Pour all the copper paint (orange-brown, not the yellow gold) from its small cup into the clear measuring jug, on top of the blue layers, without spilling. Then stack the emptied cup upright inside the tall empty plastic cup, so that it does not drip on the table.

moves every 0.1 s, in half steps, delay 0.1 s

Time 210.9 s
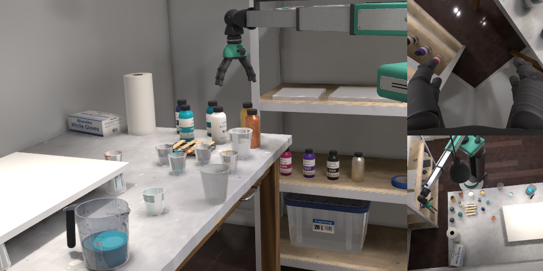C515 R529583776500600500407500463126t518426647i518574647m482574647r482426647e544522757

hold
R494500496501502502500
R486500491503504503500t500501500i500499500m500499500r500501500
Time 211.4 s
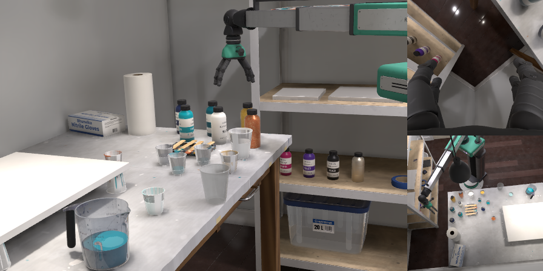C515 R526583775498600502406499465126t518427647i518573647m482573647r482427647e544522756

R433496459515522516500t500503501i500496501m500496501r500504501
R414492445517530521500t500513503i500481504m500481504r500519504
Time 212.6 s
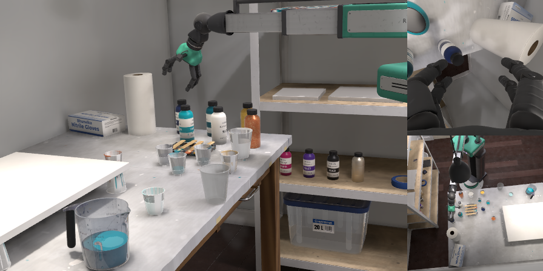C515 R470570731454579541430440538091t518446647i518553648m482553648r482447648e519522693

R444466423494534541500t500506500i500490500m500490500r500510500
R447466420492532540500t500497499i500506498m500506498r500494498
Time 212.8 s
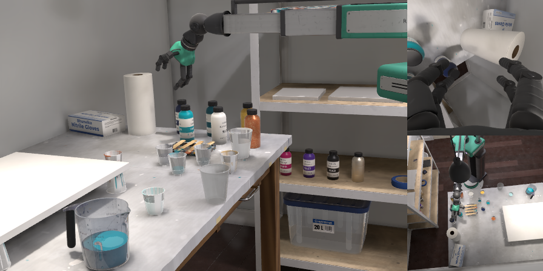C515 R465567725450574545442433546089t518446647i518551648m482551648r482449648e518522688

R451464418490532540500t500503500i500496499m500496499r500504499
R455462417489532543500t500500499i500503499m500503499r500497499
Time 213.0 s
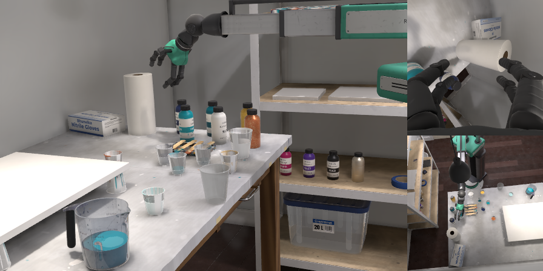C515 R458562714444566550463426556088t518447647i518551647m482551647r482449647e515522672

R459462415487530544500t500504500i500497500m500497500r500503500
R462464414484528543500t500501500i500500499m500500499r500500499
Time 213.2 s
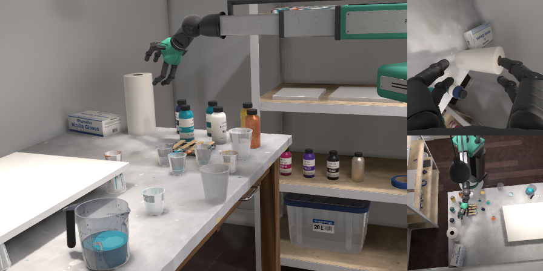C515 R454559707441560553478424562086t518449647i518550647m482550647r482450647e514522667

R464464411484526543500t500503500i500496500m500496500r500504500
R467464408482524543500t500510500i500486500m500486500r500514500
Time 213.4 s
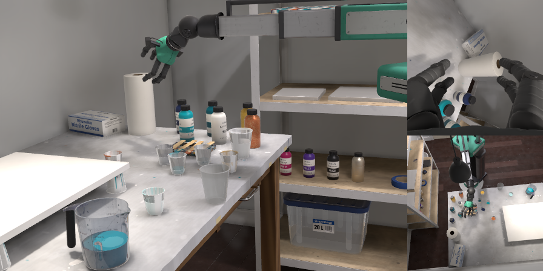C515 R449554694437552557502427568083t518450647i518549647m482549647r482451647e511522652

R469464403481522544500t500503500i500495500m500495500r500505500
R470464400479520545500t500499500i500503500m500503500r500497500
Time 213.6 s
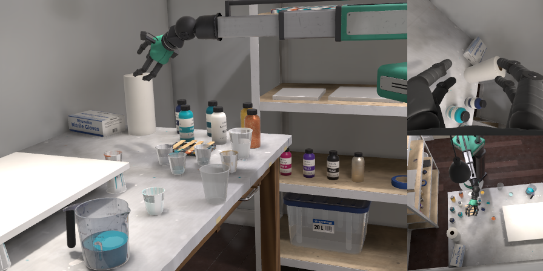C515 R445550684433546559519434573069t518456647i518541647m482541647r482459647e510522641

R473466397477516545500
R474468394474514544500
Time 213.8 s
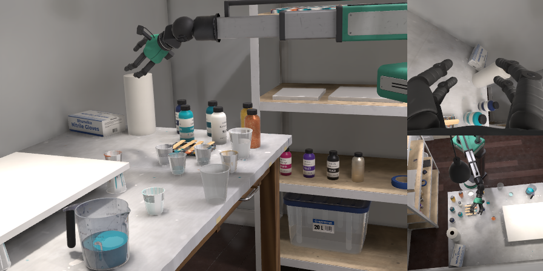C515 R442547675431541560531442575076t518453647i518545647m482545647r482455647e510522636

R477472391472512543500
R476474389471510541500
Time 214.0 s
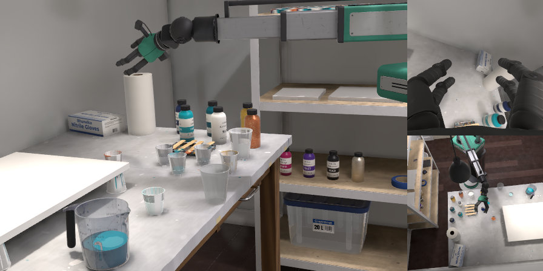C515 R440543663428535560544456579079t518452647i518548647m482548647r482452647e509522626

R480478394471506537500
R483482401474502532500
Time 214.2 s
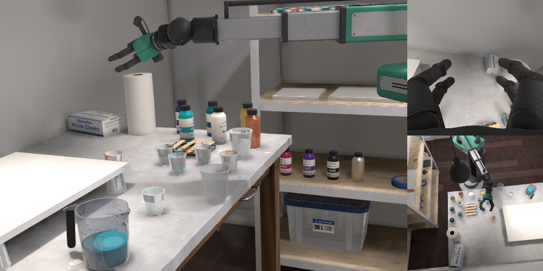C515 R437540651425530559552473581080t518452647i518548647m482548647r482452647e508522615

R487486417478502526500
R489492433479500519500
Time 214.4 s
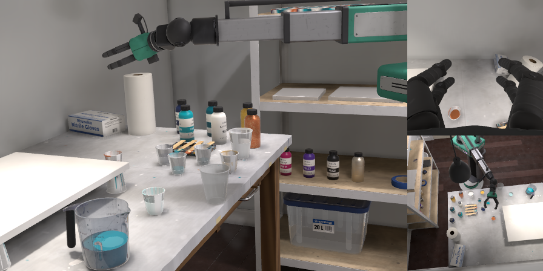C515 R435538640422527556555486583080t518452647i518548647m482548647r482452647e508522606

R492496452485498512500
R497498469492500507500
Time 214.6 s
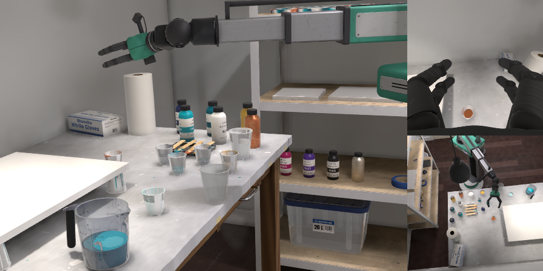C515 R434538633420526554555496583080t518452647i518548647m482548647r482452647e508522601

R498498484495500504500
hold
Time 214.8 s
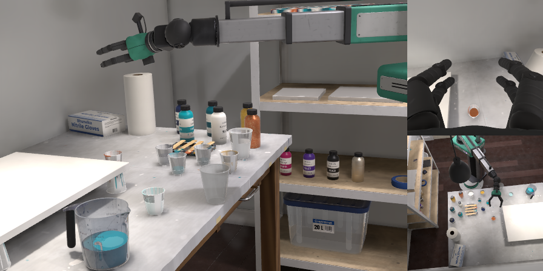C515 R434538630420526554556499583080t518452647i518548647m482548647r482452647e508522598

hold
hold
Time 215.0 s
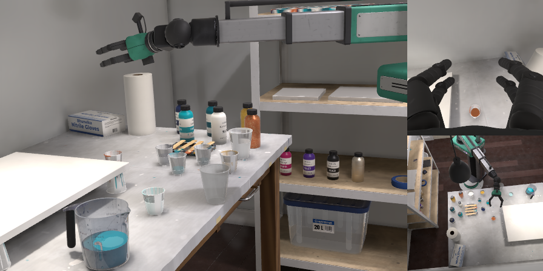C515 R434537630420526554555500583080t518452647i518548647m482548647r482452647e508522597

hold
R500504500
R500510500
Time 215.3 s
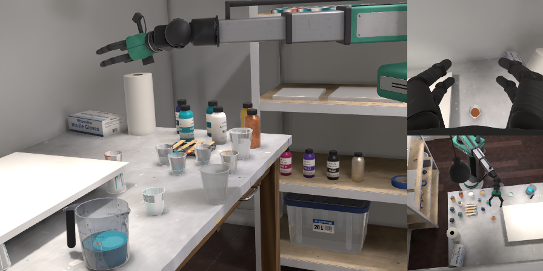C515 R434538630420526554555500583080t518452647i518548647m482548647r482452647e508522598

R500516500e500516500
R500524500e500524500
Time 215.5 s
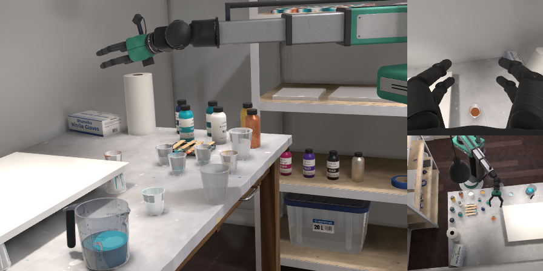C515 R434539630420526553555500583080t518452647i518548647m482548647r482452647e508523598

R500534500e500534500
R500542500e500540500
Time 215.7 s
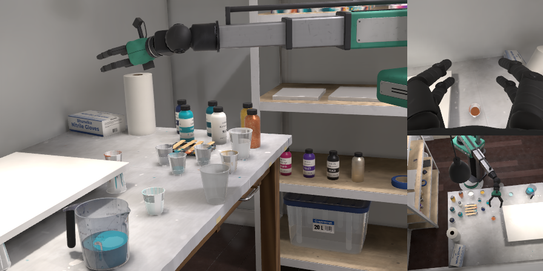C515 R434543630420526554555500583080t518452647i518548647m482548647r482452647e508527598

R500548500e499542503
R500554500e499542503
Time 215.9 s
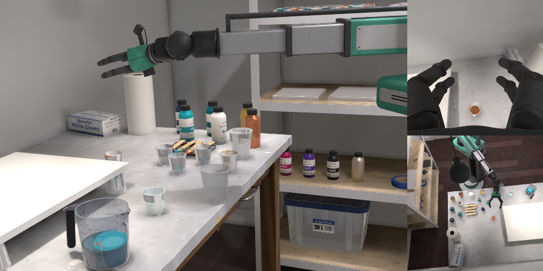C515 R434548630420526553555500583080t518452647i518548647m482548647r482452647e508532598

R500556500e498542501
R500552500e498542501
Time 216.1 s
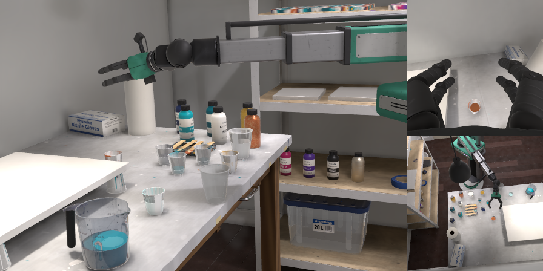C515 R434554630420528553555500583080t518452647i518548647m482548647r482452647e508537598

R500548500e500542500
R500546500e500542500
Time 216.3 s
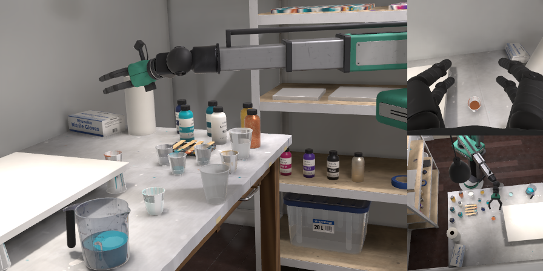C515 R434558630420528553555500583080t518452647i518548647m482548647r482452647e508540598

R500550500e498542501
R500550500e498542501
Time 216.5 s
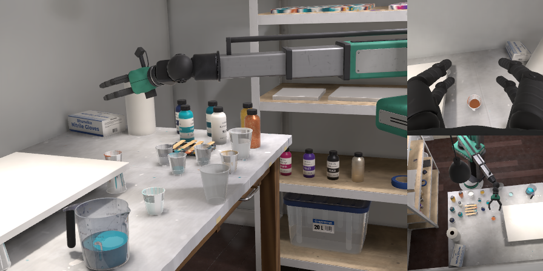C515 R434564630420528553555500583080t518452647i518548647m482548647r482452647e508547598

R500548500e498542501
R500548500e500542500
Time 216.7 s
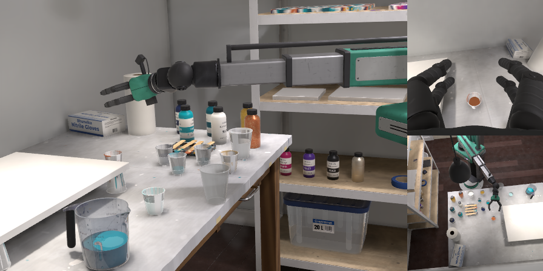C515 R434568630420528553555500583080t518452647i518548647m482548647r482452647e508550598

R500550500e498542501
R500550500e498542501
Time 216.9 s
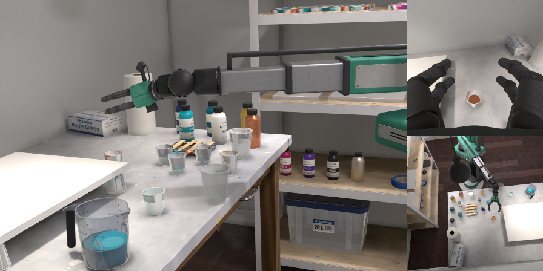C515 R434574630420528553555500583080t518452647i518548647m482548647r482452647e508557598

R500548500e500542500
R500548500e500542500
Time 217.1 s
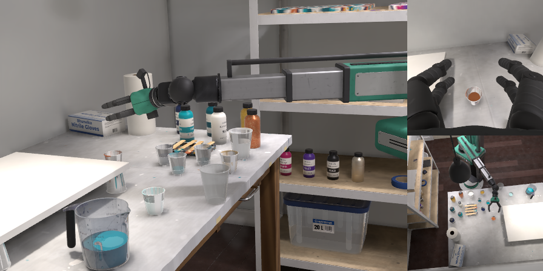C515 R434579630420528553555500583080t518452647i518548647m482548647r482452647e508562598

R500548500e500542500
R500548500e500542500
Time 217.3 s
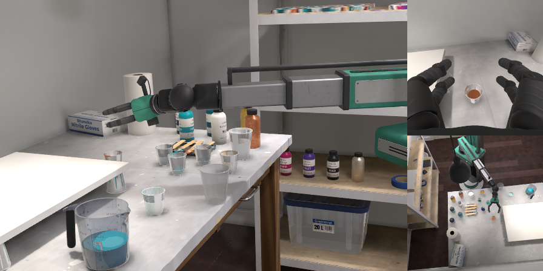C515 R434584630420528553555500583080t518452647i518548647m482548647r482452647e508567598

R500548500e500542500
R500550500e498542501
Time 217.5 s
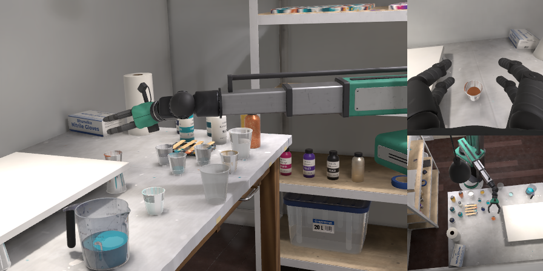C515 R434589630420527553555500583080t518452647i518548647m482548647r482452647e508572598

R500550500e498542501
R500546500e500542500
